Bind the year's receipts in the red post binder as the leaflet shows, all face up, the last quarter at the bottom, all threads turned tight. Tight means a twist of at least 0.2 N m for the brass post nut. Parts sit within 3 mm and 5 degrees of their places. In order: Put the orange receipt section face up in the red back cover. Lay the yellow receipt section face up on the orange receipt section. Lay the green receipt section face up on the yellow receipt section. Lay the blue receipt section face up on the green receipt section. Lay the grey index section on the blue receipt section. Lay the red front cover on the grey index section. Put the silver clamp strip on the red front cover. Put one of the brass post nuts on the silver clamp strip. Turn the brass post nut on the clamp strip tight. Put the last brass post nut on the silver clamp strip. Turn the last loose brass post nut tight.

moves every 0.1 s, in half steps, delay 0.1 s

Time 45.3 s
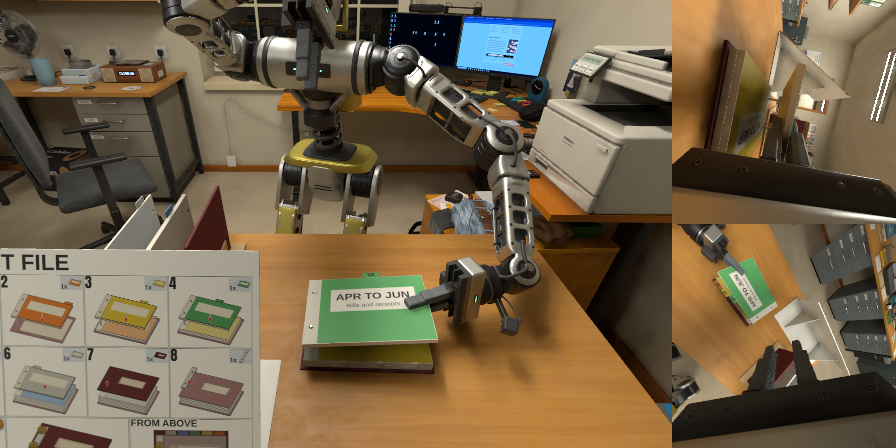C534 R487533395494580440471441424024e425510451 L529615356405508470491400500007e587574435

R470522499502512488500 L497514500499500494500
R449538496504520483500 L497520500499500492500
R433550493507528480500 L497520500500500490530
R423560493506532477500 L497512500
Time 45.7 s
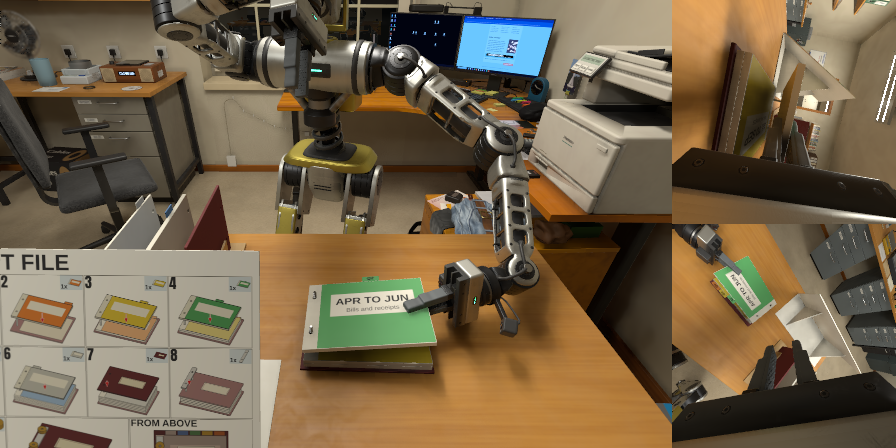C534 R479539395495582443457446427024e415515451 L528618356406513470486401501007e586574434

R417564493508534475500 L502504501
R416564495509536474500 L518500500
R416564495509538474500 L537500499
R417564493509538476500 L552500499
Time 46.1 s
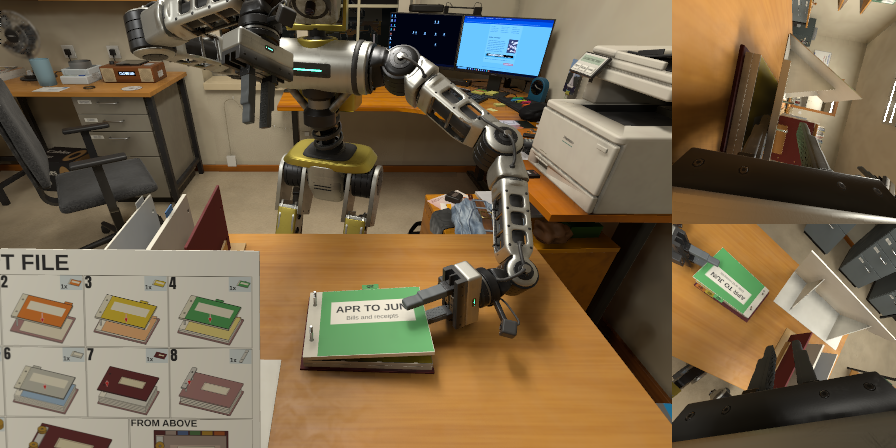C534 R462552393497586449431461439024e399526453 L531619356406515470485401500038e586574434

R415564492509536476500 L558500499
R414562494509538476500 L555500499
R414562494508538478500 L544500500
R417564493509538479500 L526500500
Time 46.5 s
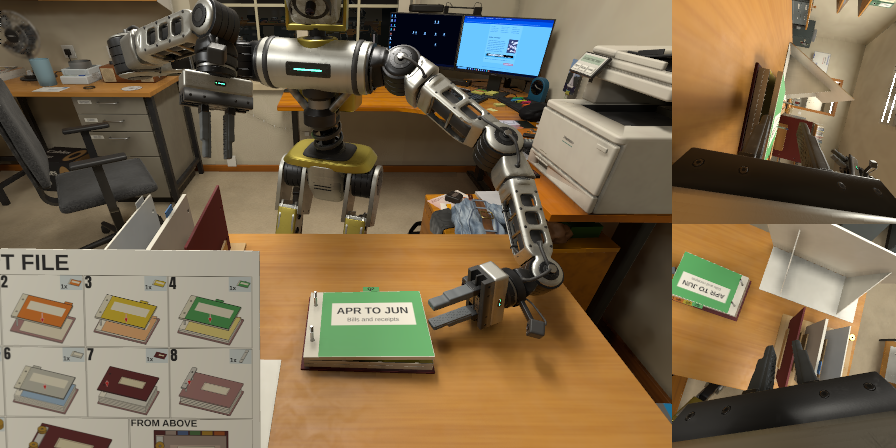C534 R443566391499589455411479460024e387536459 L542619356406515470485401500037e586574434

R417564493509538479500
R419560495510538482500
R426554496508534484500
R446542497507526488500
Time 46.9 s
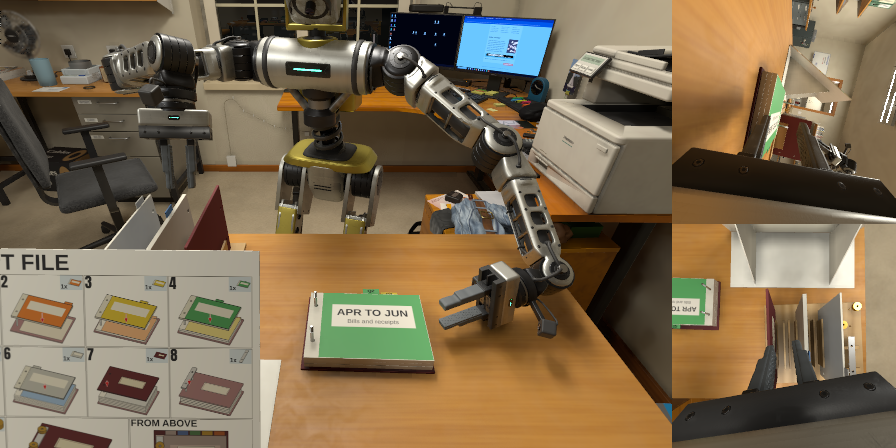C534 R426579390501592462401494485024e379544465 L544619356406515470485401500037e585574434

R463528498504518493500
R481512497
R493504499
R500500500500500500500
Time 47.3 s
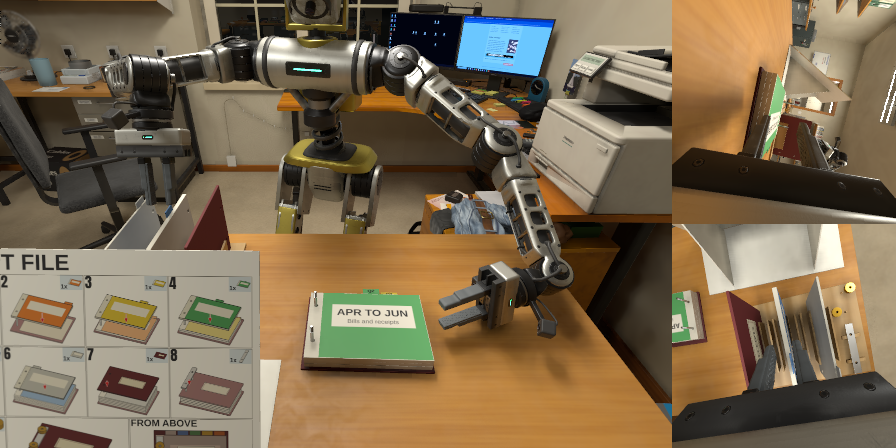C534 R419584389501593464400500496024e378547467 L544619356406515470485401500037e585574434

hold
hold
R500512500
R500526500
R500540500
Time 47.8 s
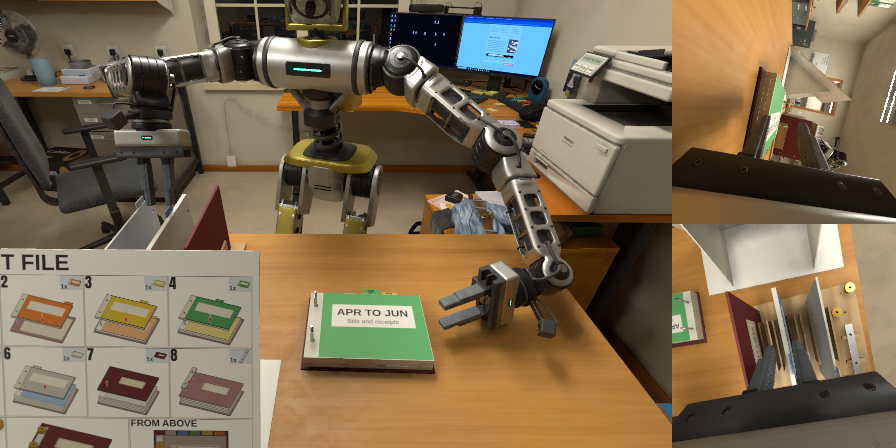C534 R419586389501593464400500496024e378548467 L544619356406515470485401500037e585574434

R501546498
R500550500
R500548500501502498500
R500542500
